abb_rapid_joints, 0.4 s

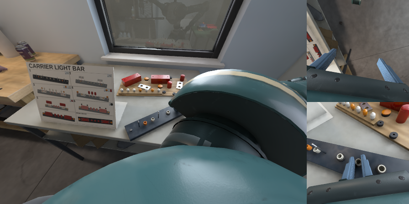R joints 70 138 -124 135 36 5 -155, 212 -443 40, 77 7 -64, 9 -100 1, 17. L joints 124 42 -108 88 114 -97 44, 483 231 285, 0 0 -100, 0 100 0, 110. Torso joints 345. Base. Head -52 46. Camera 80 -64 474, 43 -54 -72, -78 -62 0
T_ROB_R: MoveAbsJ [69.8,138.2,-124.0,134.7,36.1,4.6,-154.6], vmax, fine, tool0;
T_ROB_R: g_MoveTo 17.3;
T_ROB_L: MoveAbsJ [124.0,42.2,-107.8,88.3,114.5,-96.6,43.6], vmax, fine, tool0;
T_ROB_L: g_MoveTo 110.0;
Set_torso [345.0];
Set_base [0.0,0.0,0.0];
Set_head [-51.5,45.8];

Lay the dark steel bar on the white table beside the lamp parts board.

T_ROB_R: MoveAbsJ [70.1,138.0,-124.1,134.6,36.0,4.3,-154.5], vmax, fine, tool0;
T_ROB_R: g_MoveTo 36.3;
Set_base [-0.1,0.2,0.0];
